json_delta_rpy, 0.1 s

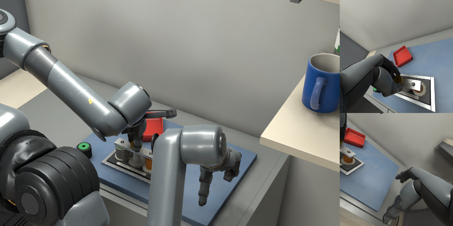R 435 -336 120, 0 0 -100, 100 -7 0, 96, tips 17 -13 122, 29 106 123, 6 107 125, -13 40 67. L 496 -96 104, 1 -1 -100, -80 -60 0, 20, tips 16 -29 123, 25 -66 125, 6 -64 124, -14 -43 56. Camera -315 -601 885, 72 37 -59, 46 -89 1

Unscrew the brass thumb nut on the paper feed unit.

{"left": {"position": {"x": 0.3, "y": 0.5, "z": 0.0}, "rotation": {"roll": -0.3, "pitch": 0.0, "yaw": 0.9}, "grip": 0.06}}
